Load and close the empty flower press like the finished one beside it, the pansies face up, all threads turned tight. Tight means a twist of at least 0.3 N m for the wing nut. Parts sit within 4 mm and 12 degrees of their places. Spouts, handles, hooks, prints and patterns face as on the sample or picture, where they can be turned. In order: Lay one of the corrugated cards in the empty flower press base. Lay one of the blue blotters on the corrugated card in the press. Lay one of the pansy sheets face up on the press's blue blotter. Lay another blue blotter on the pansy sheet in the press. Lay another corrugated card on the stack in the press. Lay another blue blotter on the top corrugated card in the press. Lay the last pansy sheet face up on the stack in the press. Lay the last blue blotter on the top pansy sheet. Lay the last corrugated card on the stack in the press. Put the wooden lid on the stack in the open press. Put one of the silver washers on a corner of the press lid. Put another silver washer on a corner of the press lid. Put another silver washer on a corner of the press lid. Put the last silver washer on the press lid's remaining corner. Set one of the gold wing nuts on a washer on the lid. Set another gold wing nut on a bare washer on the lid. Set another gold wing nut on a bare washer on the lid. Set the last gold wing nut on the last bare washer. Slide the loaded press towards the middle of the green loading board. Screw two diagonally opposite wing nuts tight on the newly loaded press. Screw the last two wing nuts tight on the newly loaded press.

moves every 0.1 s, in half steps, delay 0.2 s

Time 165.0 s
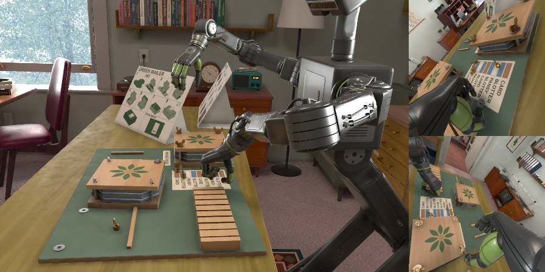C518 R488563583500600500438500422065t515507624i521587625m504587625r487587621l473590609e550541654 L512622504500600500585500448015t518474606i517432608m506456574r491460566l479461560e553552419

L500500500
L492516498
L486530497
L490530497
L496522498
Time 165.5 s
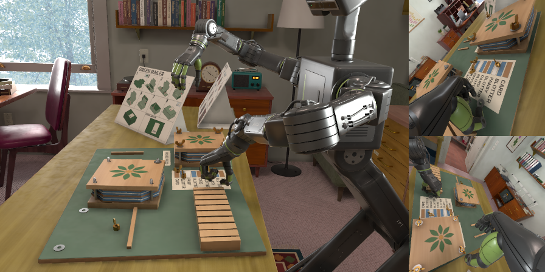C518 R488563583500600500438500422065t515507624i521587625m504587625r487587621l473590609e550541654 L511625504500600500585500448015t518474606i517432608m506456574r491460566l479461560e552554420

L501512498
L503506499t500495500i501505500
L503504499
Li501505500
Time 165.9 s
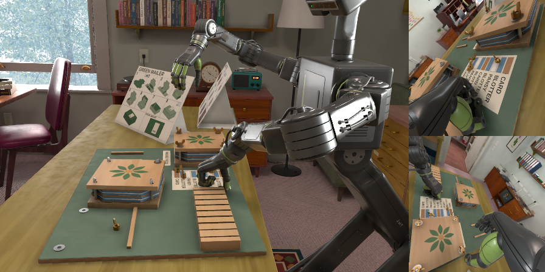C518 R488563583500600500438500422065t515507624i521587625m504587625r487587621l473590609e550541654 L510629504500600500585500448014t518473606i517433608m506456574r491460566l479461560e552557420

Lt500498500i500505500
Lt500501500i499500500
L505504498t500501499i500502499l500500499
Lt500499498i501503498m500500497r500499498l500500498
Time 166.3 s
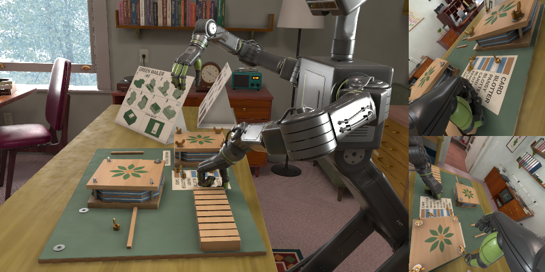C518 R488563583500600500438500422065t515507624i521587625m504587625r487587621l473590609e550541654 L510629504500600500585500448009t517470607i518436608m506456574r491460566l479461560e552557420

L505502498t500498499i501505499r500500497l501500497
L505494498t500497499m500500497
L505486498m500500497r499500497l501500497
L503474499t501495498i501506498m500500497r499500497
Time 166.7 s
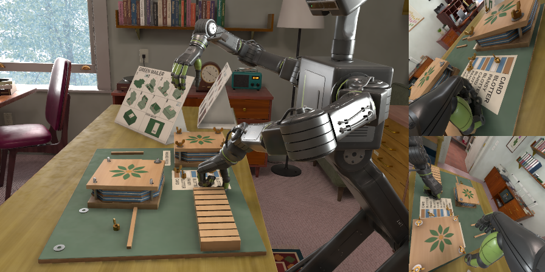C518 R488563583500600500438500422065t515507624i521587625m504587625r487587621l473590609e550541654 L510629504500600500585500448009t517470606i518437607m506456571r491460563l479461557e552557420

L497464496t501496498m500500497l500500498
Re500500500 L480446487t500498499i500503499m500500497r500499497l500499498e505456496
L461432476r500499498
L451424468
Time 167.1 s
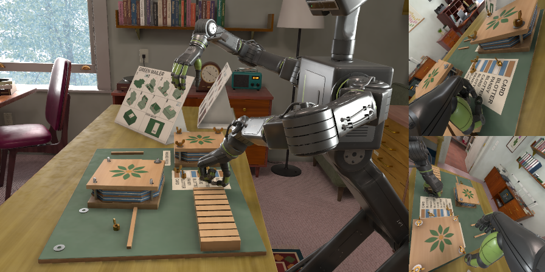C518 R488563583500600500438500422065t515507624i521587625m504587625r487587621l473590609e550541654 L509623504500600500585500448008t518470606i518438608m506456568r490460560l479461555e553554420

L447426467r500499500
L440438463
L432454457
L425474453
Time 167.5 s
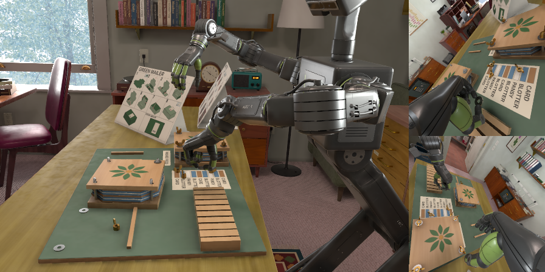C518 R488563583500600500438500422065t515507624i521587625m504587625r487587621l473590609e550541654 L496606496500600500585500448007t518469606i518437608m506456566r490459559l479460553e556542418

L422490451t500498499i501504498e487496512
L421498448500502500500t500497499i501505498m500499500r500499499
L421498448t500496498i501506497m500499499r500499498l500499499
L422498451m500499498l500499498
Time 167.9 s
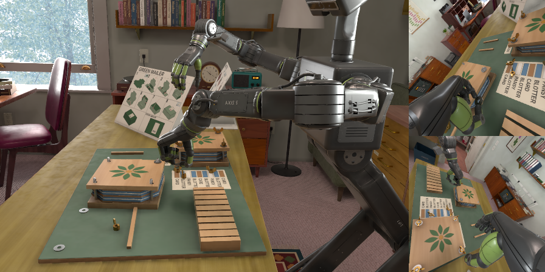C518 R488563583500600500438500422065t515507624i521587625m504587625r487587621l473590609e550541654 L481603487500600500585500448007t518469606i518438608m506456566r490458559l479460553e555541419

L427500454t500495498i501507497r500499498
L456506471m500500498
L488510489
Li501506497
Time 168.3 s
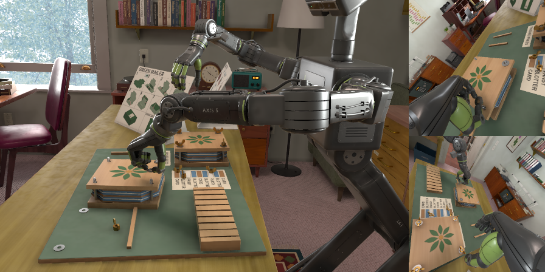C518 R488563583500600500438500422065t515507624i521587625m504587625r487587621l473590609e551541654 L464604476501600500585499447008t517470607i518438608m506455564r490457557l478459552e549545424

L504500500t501497498i501504498
L503498499t501498498i501503498m500500501r499501501l500500501
Lm500500502
Lm500500503r500501502l501501502
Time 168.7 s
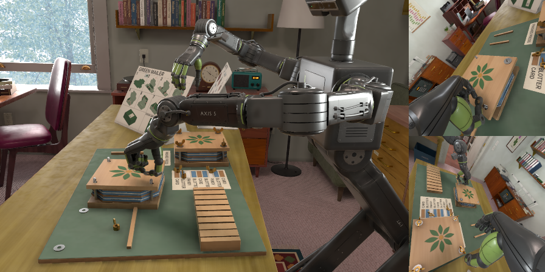C518 R489563583500600500438500422065t515507624i521587625m504587625r487587621l473590609e551541654 L464605476500600500585500447008t518470607i518438608m506455563r490457557l478459552e549546424

hold
L506500496
L514504494
L517508493
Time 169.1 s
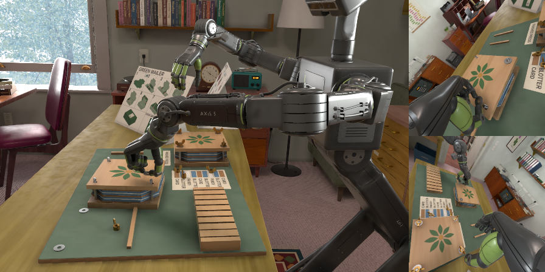C518 R488563583500600500438500422065t515507624i521587625m504587625r487587621l473590609e551541654 L464605476500600500585500447008t518469607i518437608m506455566r490458559l479460553e549546423

L509510496
L503510499
L500508500
L503506499
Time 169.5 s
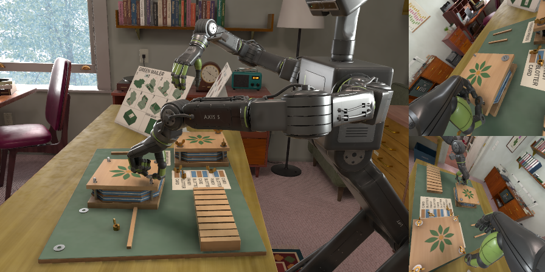C518 R488563583500600500438500422065t515507624i521587625m504587625r487587621l473590609e551541654 L466607475500600500585500447008t518469607i518437608m506455566r490458559l479460554e550547422

L503506499e499498502
L503504499
hold
hold
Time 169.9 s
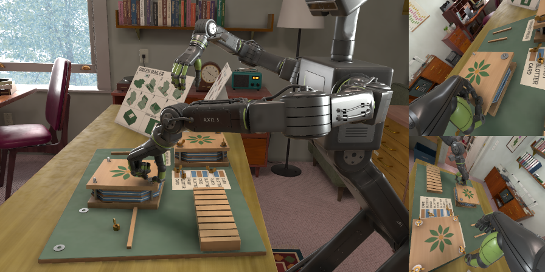C518 R488563583500600500438500422065t515507624i521587625m504587625r487587621l473590609e551541654 L466609475500600500585500447008t518469607i518438608m506455566r490458559l479460554e550547422

L502502501
L502506501
L503508499
L503506499t499499499i500503499
